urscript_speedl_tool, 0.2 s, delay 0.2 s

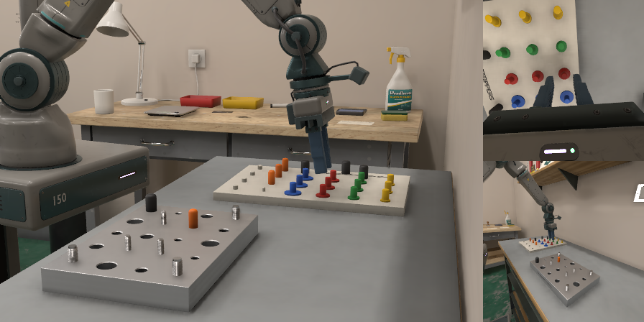R 142 241 1063, 17 98 -6, -31 0 -95, 31. Camera 315, 0 22 98, 100 0 0

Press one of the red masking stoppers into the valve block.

speedl(in_tool([-0.009, 0.001, 0.059, 0.00, 0.00, 0.00]), a=5)
rq_move(183)
